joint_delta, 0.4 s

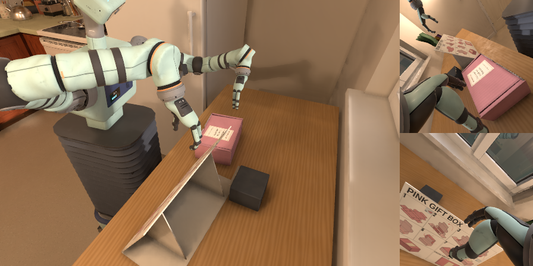R joints 136 81 -110 106 130 -96 102, 494 -272 1116, -24 11 -96, 87 -42 -26, 58, tips 13 5 105, 18 75 106, 4 76 105. L joints 59 44 -18 80 126 -116 -15, 558 202 954, 2 0 -100, -4 100 -1, 81, tips 13 10 103, 18 -89 104, 4 -89 106. Torso joints 214. Base. Camera 676 -692 1497, -24 73 -63, 95 30 -2

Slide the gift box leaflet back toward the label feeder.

R436412517414462593379476t500510500i500486500m500487500 L501502500503503499503500t500500500i500500501m500500500 T499 B500500500
